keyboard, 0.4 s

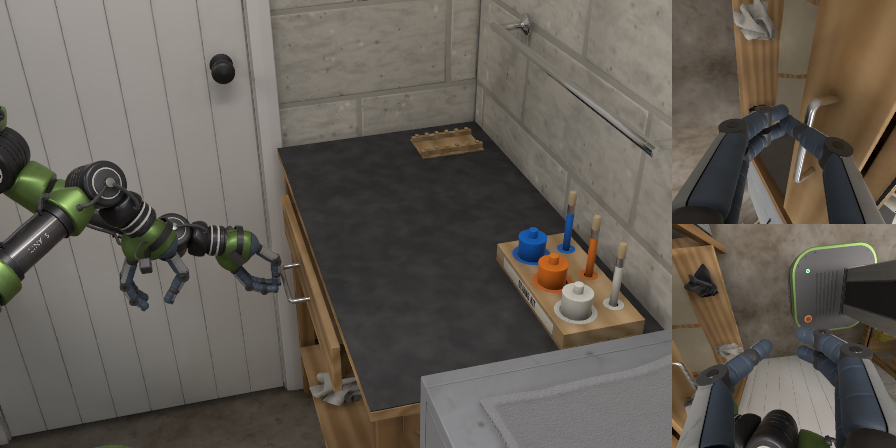R -348 807 1083, -7 100 -2, -97 -7 -21, 26, tips 0 -22 146, 12 21 147, -12 21 146. L -172 941 1298, 56 82 13, 80 -57 18, 0, tips 0 4 144, 12 -4 147, -12 -4 146. Base. Camera 1649, -2 53 85, 100 5 0

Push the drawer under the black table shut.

R> x1 L> d8 r1 w2
